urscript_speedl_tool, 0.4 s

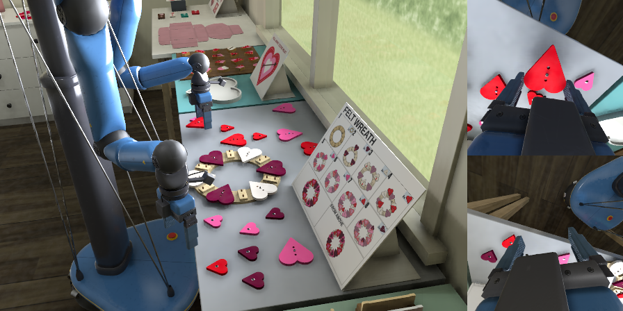R -163 728 814, 0 100 0, -64 0 77, 90. L -143 747 1450, 0 100 0, -38 0 93, 82. Base. Camera 795, -2 53 85, 100 4 0

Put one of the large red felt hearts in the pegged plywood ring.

speedl(in_tool([0.000, 0.000, 0.000, 0.00, 0.00, 0.00]), a=5) # right
rq_move(10) # right
speedl(in_tool([0.065, -0.136, -0.036, 0.00, 0.00, -1.36]), a=5) # left
rq_move(33) # left
set_base([0.000, 0.000, 0.000])
